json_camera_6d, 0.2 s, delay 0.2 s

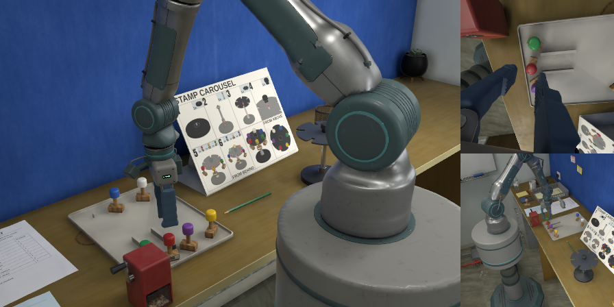R -148 136 1187, 3 90 43, -32 -40 86, 37. Base. Camera 755, -1 -90 -43
{"arm": {"position": [-0.148, 0.136, 1.187], "rotation": [-0.946, 0.166, -0.280, -0.324, -0.398, 0.858], "gripper": 0.037}, "base": [0.000, 0.000, 0.000]}

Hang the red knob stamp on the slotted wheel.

{"arm": {"position": [-0.148, 0.142, 1.189], "rotation": [-0.943, 0.163, -0.289, -0.331, -0.396, 0.857], "gripper": 0.037}, "base": [0.000, 0.000, 0.000]}
